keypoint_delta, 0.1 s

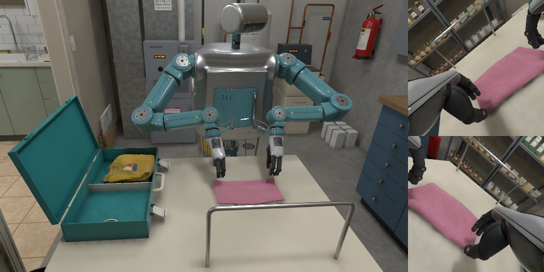R 73 613 914, 9 100 1, 8 1 -100, 35, tips 15 22 125, 21 71 125, 4 72 125. L 279 613 932, -9 100 0, -8 -1 100, 34, tips 15 -22 124, 21 -71 126, 4 -71 125. Base. Camera 1477, 1 45 89, 100 -1 0

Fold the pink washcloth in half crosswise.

R499488501502500503503500494t500500500i500500500m500501501 L500488500500500503501500494t500500500i500500500m500500500 B500500500
